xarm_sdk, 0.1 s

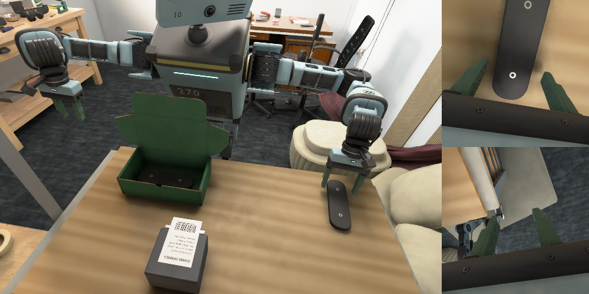R 420 -355 183, 0 -3 -100, 3 -100 3, 50. L 412 543 54, 28 -2 -96, -8 -100 -1, 82. Base. Camera 954 248 627, -74 -13 -66, -20 98 3
right.set_servo_cartesian([420.3, -355.4, 183.0, 178.1, 0.1, 2.0])
right.set_gripper_position(389)
left.set_servo_cartesian([411.7, 542.6, 53.7, -179.6, -16.2, -5.0])
left.set_gripper_position(637)
base.move(0.0, 0.0, 0.0)

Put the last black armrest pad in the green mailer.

right.set_servo_cartesian([420.3, -355.6, 183.0, 178.1, 0.1, 2.0])
left.set_servo_cartesian([414.3, 541.4, 37.2, -179.5, -16.4, -5.0])
